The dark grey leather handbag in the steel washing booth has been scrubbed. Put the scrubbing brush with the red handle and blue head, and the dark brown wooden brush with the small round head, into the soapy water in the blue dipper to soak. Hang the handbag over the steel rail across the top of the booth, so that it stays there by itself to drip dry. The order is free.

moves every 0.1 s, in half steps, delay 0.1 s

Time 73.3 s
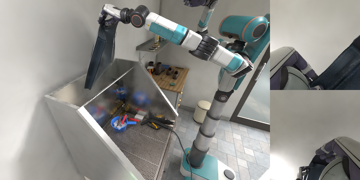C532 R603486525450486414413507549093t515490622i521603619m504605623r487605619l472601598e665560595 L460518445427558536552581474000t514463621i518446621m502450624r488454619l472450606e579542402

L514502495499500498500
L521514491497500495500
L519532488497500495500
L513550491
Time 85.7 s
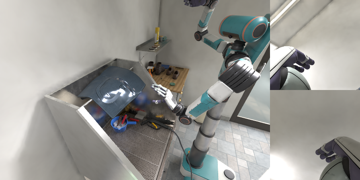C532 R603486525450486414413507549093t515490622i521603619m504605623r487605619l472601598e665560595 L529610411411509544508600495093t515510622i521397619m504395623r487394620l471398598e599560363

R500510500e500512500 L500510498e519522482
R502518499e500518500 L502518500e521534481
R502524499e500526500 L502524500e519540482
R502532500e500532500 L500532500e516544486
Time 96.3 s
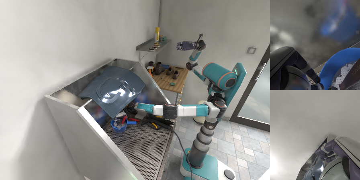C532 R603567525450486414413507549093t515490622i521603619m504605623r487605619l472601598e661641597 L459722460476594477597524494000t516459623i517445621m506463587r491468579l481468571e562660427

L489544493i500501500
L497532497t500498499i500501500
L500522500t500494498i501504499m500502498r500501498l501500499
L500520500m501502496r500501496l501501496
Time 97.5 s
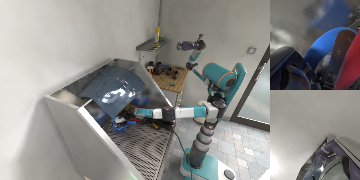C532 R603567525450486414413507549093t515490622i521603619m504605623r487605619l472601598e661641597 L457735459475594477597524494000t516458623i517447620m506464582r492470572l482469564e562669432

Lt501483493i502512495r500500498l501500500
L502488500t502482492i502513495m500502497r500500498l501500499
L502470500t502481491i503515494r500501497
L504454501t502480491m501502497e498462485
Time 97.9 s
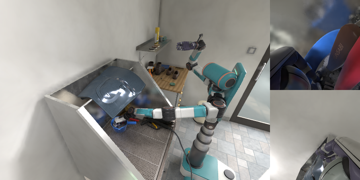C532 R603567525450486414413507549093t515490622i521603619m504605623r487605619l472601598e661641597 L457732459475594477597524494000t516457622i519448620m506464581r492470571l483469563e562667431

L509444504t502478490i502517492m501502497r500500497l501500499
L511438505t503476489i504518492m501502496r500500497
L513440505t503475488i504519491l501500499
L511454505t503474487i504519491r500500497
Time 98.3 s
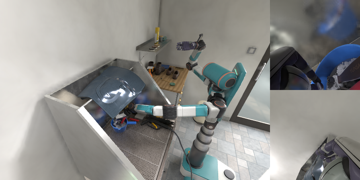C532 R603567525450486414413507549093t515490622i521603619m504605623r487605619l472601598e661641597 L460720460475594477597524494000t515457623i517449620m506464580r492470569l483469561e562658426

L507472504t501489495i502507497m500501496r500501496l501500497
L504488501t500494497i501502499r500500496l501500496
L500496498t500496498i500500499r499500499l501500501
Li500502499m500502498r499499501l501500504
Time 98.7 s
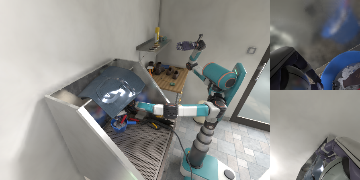C532 R603567525450486414413507549093t515490622i521603619m504605623r487605619l472601598e661641597 L460716461475594477597524494000t515458622i518447620m506465578r492471566l483469558e562656424

Lr499500503l500500505
Lm500502500r500500502
Lt499500500i498484503m500498509r499498509l499498510
Li498487503m500498509
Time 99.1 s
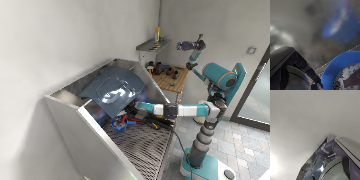C532 R603567525450486414413507549093t515490622i521603619m504605623r487605619l472601598e661641597 L460716461475594477597524494000t515458622i518445621m506465579r492470571l482469563e562656425

hold
Li499498500
Li500503499
Ll501500501
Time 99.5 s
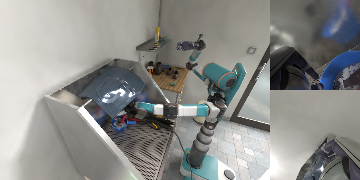C532 R603567525450486414413507549093t515490622i521603619m504605623r487605619l472601598e661641597 L460716461475594477597524494000t516459623i516435622m506464584r491468578l481467570e562656425

Li500499500
Lt498498499
Li499497501
hold
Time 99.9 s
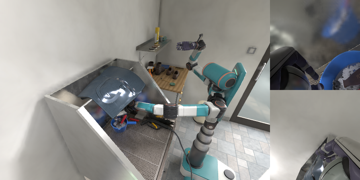C532 R603567525450486414413507549093t515490622i521603619m504605623r487605619l472601598e661641597 L460716461475594477597524494000t516459623i516434623m506464585r491468578l482468570e562656425

Lt498498499i499500500
Lt498500499i500504499
hold
Lt498501500i500501500
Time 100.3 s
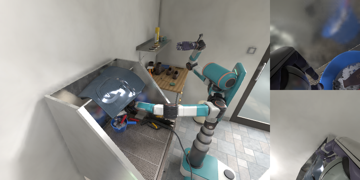C532 R603567525450486414413507549093t515490622i521603619m504605623r487605619l472601598e661641597 L460716461475594477597524494000t515459622i516437622m506464585r491468578l482468570e562656425

Lt498502500i499498501
hold
Li500502500
Li501504499
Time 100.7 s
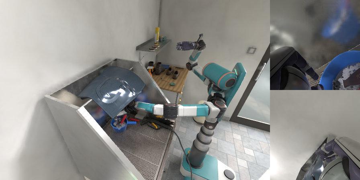C532 R603567525450486414413507549093t515490622i521603619m504605623r487605619l472601598e661641597 L460716461475594477597524494000t515461622i515435623m506464586r491468578l482468570e562656425

Li500505499
Li500502500
Li499497501
Li500497501
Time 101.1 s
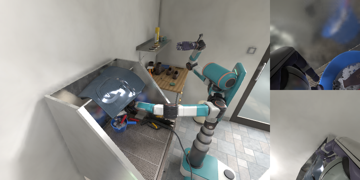C532 R603567525450486414413507549093t515490622i521603619m504605623r487605619l472601598e661641597 L460716461475594477597524494000t514461622i516438622m506464587r491468578l482468570e562656425

Li500501500
Li501504499
Li500505499
hold
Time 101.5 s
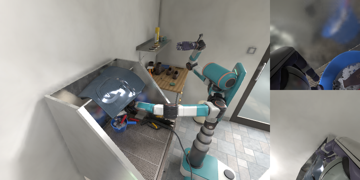C532 R603567525450486414413507549093t515490622i521603619m504605623r487605619l472601598e661641597 L460716461475594477597524494000t514461622i516440622m506463587r491468578l482468570e562656425

Li499496501
Li500497501
Li500501500
Li501504499
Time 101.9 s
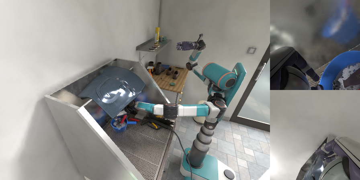C532 R603567525450486414413507549093t515490622i521603619m504605623r487605619l472601598e661641597 L460716461475594477597524494000t514461622i516438622m506463587r491468578l482468570e562656425

Li500504499
Li500503499
Li499497501
Li499494501
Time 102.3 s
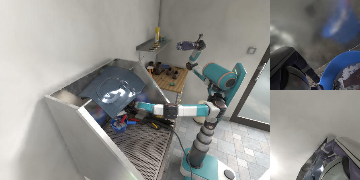C532 R603567525450486414413507549093t515490622i521603619m504605623r487605619l472601598e661641597 L460716461475594477597524494000t514461622i516442621m506463587r491468578l482468570e562656425

hold
Li500501500
Li501504499
hold
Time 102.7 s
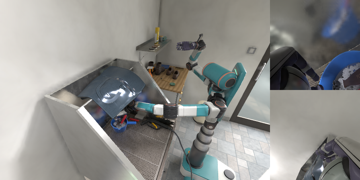C532 R603567525450486414413507549093t515490622i521603619m504605623r487605619l472601598e661641597 L460716461475594477597524494000t514461622i516440622m506463587r491468578l482468570e562656425

Li501503499
Li499495501
Li499494501
hold
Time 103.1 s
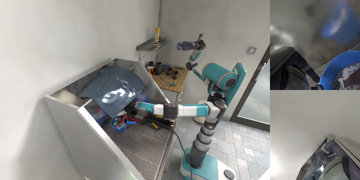C532 R603567525450486414413507549093t515490622i521603619m504605623r487605619l472601598e661641597 L460716461475594477597524494000t514461622i516438622m506463587r491468578l482468570e562656425

Li500499500
Li500499500
L504498499i500498501
L514492493
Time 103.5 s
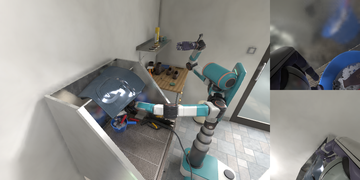C532 R603567525450486414413507549093t515490622i521603619m504605623r487605619l472601598e661641597 L461716461475594477597524494000t514461622i516436622m506463587r491468578l482468570e562656424

L526484486i500499500
L543476478i500503500e511468441
L555474469501502502500t500507500i500502500e515462425
L566476461504504507500t499511499i499498500
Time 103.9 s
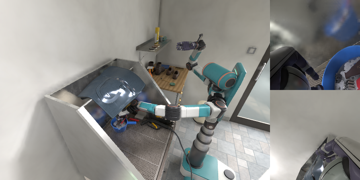C532 R603567525450486414413507549093t515490622i521603619m504605623r487605619l472601598e661641597 L469712456474594477597525494000t514462622i516436622m506463587r491468578l482468570e564650412

L576482453507506512500t500513500i499493501
L582484447509508515500t500513500i499490501
L585486443510510517500t501512500i500489500
L586486446512510518500t501512500i500489500e565516391
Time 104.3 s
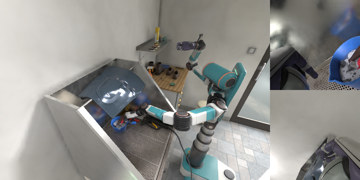C532 R603567525450486414413507549093t515490622i521603619m504605623r487605619l472601598e661641597 L486708446462591485593537490017t514478622i515427623m506463587r491468578l482468570e575650386

L583488449512510518500t501512500i500489500e568524402
L569492458509508513500i500491499e562532419
L550494465506506510500e554532442
L530496479502504507500e538520464
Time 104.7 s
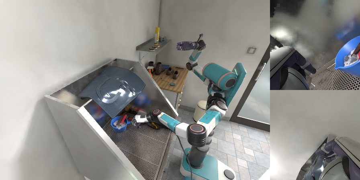C532 R603567525450486414413507549093t515490622i521603619m504605623r487605619l472601598e661641597 L501706437452587494587547488034t515489622i515416623m506463587r491468578l482468570e589656369

L517496490501502502500t500501500e519510484
L507498496502500500500e508504494
hold
hold
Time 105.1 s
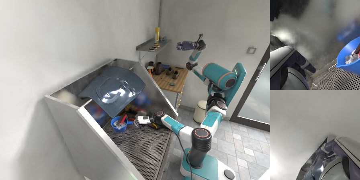C532 R603567525450486414413507549093t515490622i521603619m504605623r487605619l472601598e661641597 L503706435450587495586549488035t515490622i515415623m506463587r491468578l482468570e591657366

hold
hold
hold
hold
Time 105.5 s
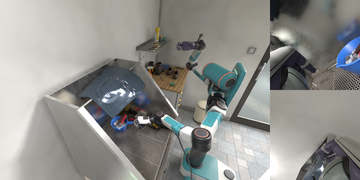C532 R603567525450486414413507549093t515490622i521603619m504605623r487605619l472601598e661641597 L503706435450587495586549488035t515490622i515415623m506463587r491468578l482468570e591657366

hold
hold
hold
hold
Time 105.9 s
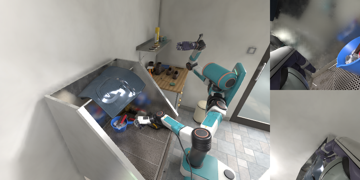C532 R603567525450486414413507549093t515490622i521603619m504605623r487605619l472601598e661641597 L503706435450587495586549488035t515490622i515415623m506463587r491468578l482468570e591657366

hold
hold
hold
hold
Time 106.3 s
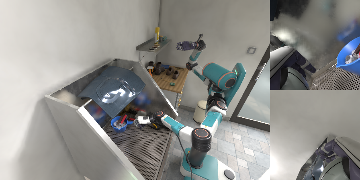C532 R603567525450486414413507549093t515490622i521603619m504605623r487605619l472601598e661641597 L503706435450587495586549488035t515490622i515415623m506463587r491468578l482468570e591657366

hold
hold
hold
hold
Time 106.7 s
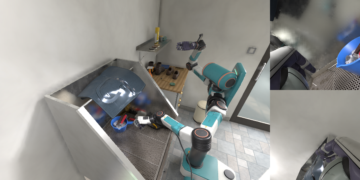C532 R603567525450486414413507549093t515490622i521603619m504605623r487605619l472601598e661641597 L503706435450587495586549488035t515490622i515415623m506463587r491468578l482468570e591657366

done
